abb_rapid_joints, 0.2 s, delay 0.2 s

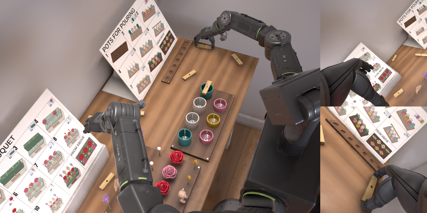R joints 54 74 -67 45 120 -48 -50, 491 -648 812, 0 0 -100, 100 9 0, 65, tips 13 3 105, 20 80 106, 5 80 105, -8 34 54, -18 33 49. L joints 140 36 -120 101 100 -61 52, 541 118 1132, 0 0 -100, -99 17 0, 81, tips 13 10 103, 18 -89 104, 3 -90 105, -11 -90 102, -24 -88 86. Torso joints 656. Base. Camera 148 532 1993, 27 -53 -81, -91 -41 -4
T_ROB_R: MoveAbsJ [54.5,74.2,-66.8,45.3,120.1,-47.8,-50.3], vmax, fine, tool0;
T_ROB_R: g_MoveTo 64.6;
T_ROB_R: Set_thumb [12.6,2.5,105.3];
T_ROB_R: Set_index [19.9,79.7,105.8];
T_ROB_R: Set_middle [5.3,79.8,105.2];
T_ROB_R: Set_ring [-8.2,33.7,54.1];
T_ROB_R: Set_little [-17.6,33.1,49.0];
T_ROB_L: MoveAbsJ [139.6,35.6,-119.9,100.7,100.0,-61.4,51.6], vmax, fine, tool0;
T_ROB_L: g_MoveTo 80.6;
T_ROB_L: Set_thumb [12.7,10.3,103.3];
T_ROB_L: Set_index [17.7,-89.1,104.2];
T_ROB_L: Set_middle [3.3,-89.6,105.2];
T_ROB_L: Set_ring [-10.5,-90.1,102.1];
T_ROB_L: Set_little [-23.7,-87.9,85.7];
Set_torso [656.4];
Set_base [0.0,0.0,0.0];

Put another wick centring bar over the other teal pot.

T_ROB_R: MoveAbsJ [55.5,75.6,-66.9,47.7,118.7,-48.6,-48.6], vmax, fine, tool0;
T_ROB_R: g_MoveTo 21.2;
T_ROB_R: Set_thumb [14.7,27.3,102.2];
T_ROB_R: Set_index [18.6,64.8,105.2];
T_ROB_R: Set_middle [5.2,70.6,104.5];
T_ROB_R: Set_ring [-8.0,33.6,51.3];
T_ROB_R: Set_little [-17.2,33.1,46.1];
